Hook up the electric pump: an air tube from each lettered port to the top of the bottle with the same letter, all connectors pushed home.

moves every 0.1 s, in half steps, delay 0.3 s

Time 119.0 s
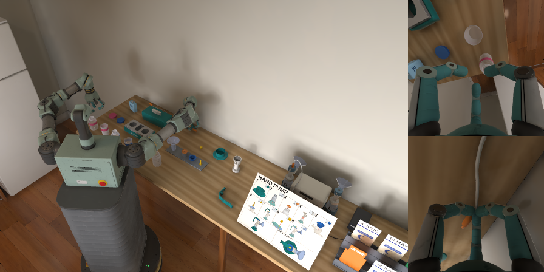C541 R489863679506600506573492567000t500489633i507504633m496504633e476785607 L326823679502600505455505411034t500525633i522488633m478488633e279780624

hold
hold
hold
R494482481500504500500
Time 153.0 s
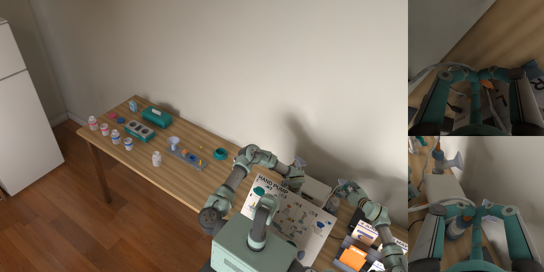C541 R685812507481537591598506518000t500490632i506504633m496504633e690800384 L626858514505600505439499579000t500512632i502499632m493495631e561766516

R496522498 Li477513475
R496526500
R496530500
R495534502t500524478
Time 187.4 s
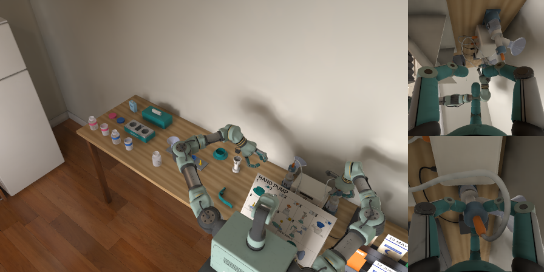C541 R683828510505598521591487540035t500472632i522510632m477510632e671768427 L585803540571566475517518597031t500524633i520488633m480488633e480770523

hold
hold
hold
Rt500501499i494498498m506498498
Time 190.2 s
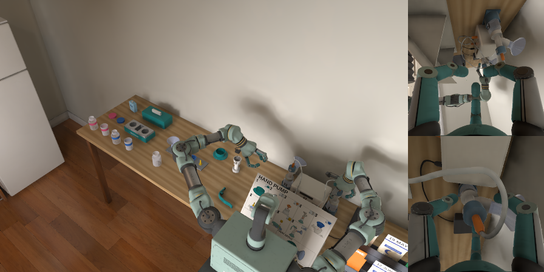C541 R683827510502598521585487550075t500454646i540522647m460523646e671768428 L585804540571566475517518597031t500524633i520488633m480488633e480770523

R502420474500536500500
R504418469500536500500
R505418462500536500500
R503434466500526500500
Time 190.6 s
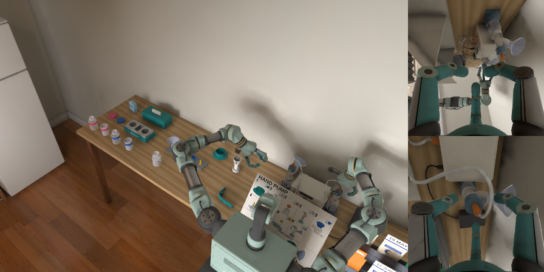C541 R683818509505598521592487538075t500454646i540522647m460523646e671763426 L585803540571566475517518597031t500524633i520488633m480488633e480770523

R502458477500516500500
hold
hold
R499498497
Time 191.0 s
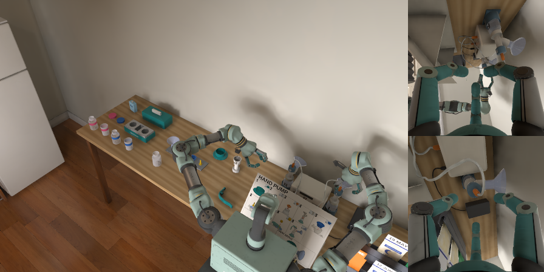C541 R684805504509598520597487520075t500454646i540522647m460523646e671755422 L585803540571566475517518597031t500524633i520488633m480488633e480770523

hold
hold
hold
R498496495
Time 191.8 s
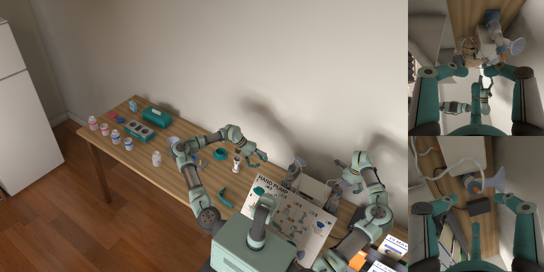C541 R684804503509598520597487519075t500454646i540522647m460523646e670754421 L585803540571566475517518597031t500524633i520488633m480488633e480770523

hold
R501478489504504500500 L490486502
R502456481507508499500 L478476509
R505430462514512498500 L464460520
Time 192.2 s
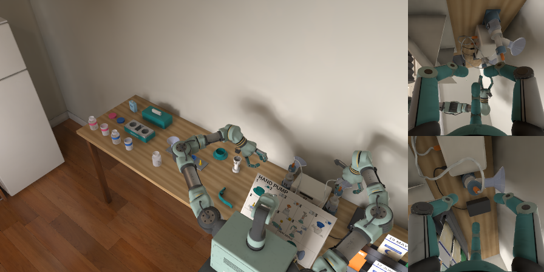C541 R684804503509598519597487519075t500454646i540522647m460523646e670753421 L585803540571566475517518597031t500524633i520488633m480488633e480770523

R505418444519516498500 L452452526
R504416428521518497500 L448446530
R504422419521520497500 L448448530e491482491
R503434426519518498500 L454454526
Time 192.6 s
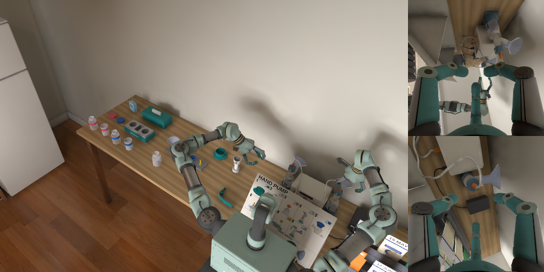C541 R685797500511597524598486514075t500454646i540522647m460523646e671751417 L581800543571566475517519597031t500524633i520488633m480488633e478770523

R504448437516514499500 L463462522
R503462453512510499500 L472470515
R503470466510508498500 L480478510
R502480479 L487486505
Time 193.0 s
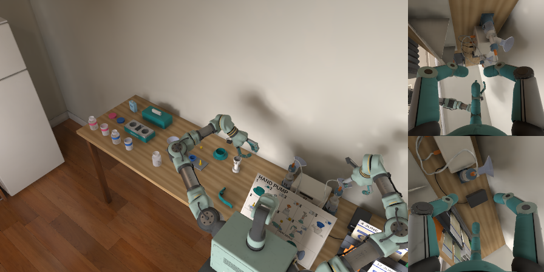C541 R685784488516593534599483501075t500454646i540522647m460523646e676745401 L573792548571566475517518597031t500524633i520488633m480488633e475767521

hold
hold
hold
hold
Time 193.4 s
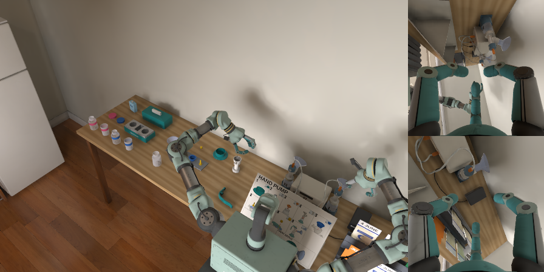C541 R686780483518591538598482496075t500454646i540522647m460523646e678744392 L569789550571566475517518597031t500524633i520488633m480488633e475766520

L502496496
hold
R499498497 L502494496
hold
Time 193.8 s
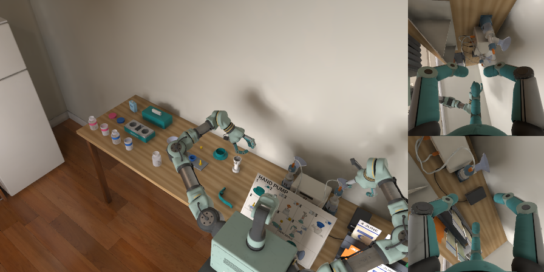C541 R686780483518591538598482496075t500454646i540522647m460523646e678744392 L569789551571566475517518597031t500524633i520488633m480488633e475766520

hold
hold
hold
hold
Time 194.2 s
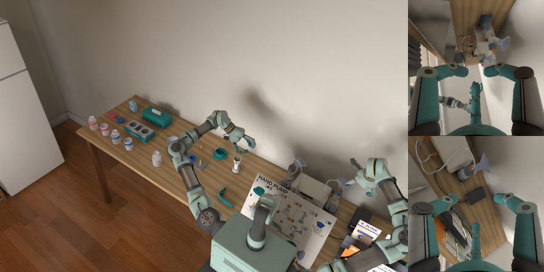C541 R686780483518591538598482496075t500454646i540522647m460523646e678744392 L569788551571566475517518597031t500524633i520488633m480488633e475766520

hold
hold
hold
hold
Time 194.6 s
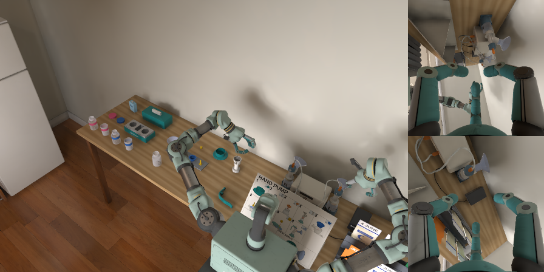C541 R686780483518591538598482496075t500454646i540522647m460523646e678744392 L569788551571566475517518597031t500524633i520488633m480488633e475766520

hold
hold
hold
hold
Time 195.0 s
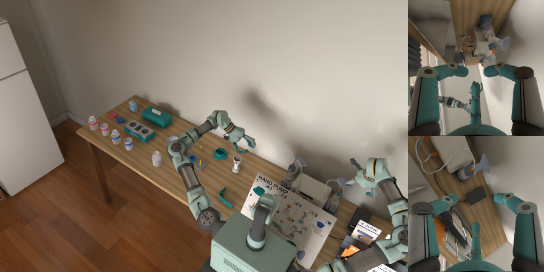C541 R686780483518591538598482496075t500454646i540522647m460523646e678744392 L569788551571566475517518597031t500524633i520488633m480488633e475766520

hold
hold
hold
hold
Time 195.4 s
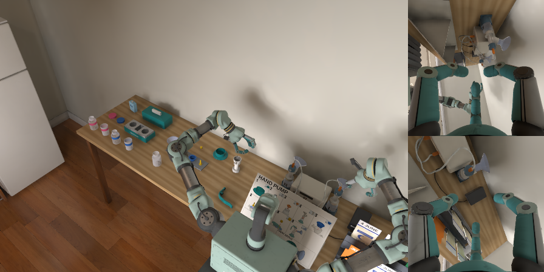C541 R686780483518591538598482496075t500454646i540522647m460523646e678744392 L569788551571566475517518597031t500524633i520488633m480488633e475766520

done
